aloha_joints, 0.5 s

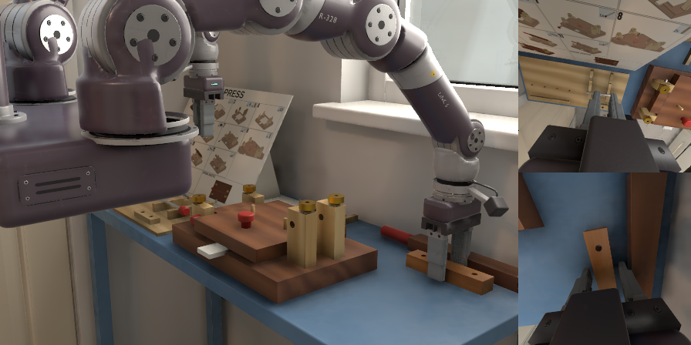R joints 6 73 17 46 0 44 -97, 580 -242 18, -1 0 -100, 100 1 -1, 50. L joints 19 25 32 85 -1 38 -19, 451 328 190, -1 1 -100, -1 -100 -1, 18. Torso joints 762. Base. Camera -212 -791 409, 57 78 -24, 81 -59 -1
[0.338, 0.437, 0.562, 1.478, -0.012, 0.667, -0.336, 0.19, 0.103, 1.275, 0.302, 0.808, 0.003, 0.761, -1.691, 0.54, 0.762, 0.000, 0.000, 0.000]

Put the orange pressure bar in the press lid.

[0.338, 0.437, 0.562, 1.478, -0.012, 0.667, -0.336, 0.19, 0.102, 1.279, 0.298, 0.804, 0.002, 0.767, -1.689, 0.23, 0.762, 0.000, 0.000, 0.000]
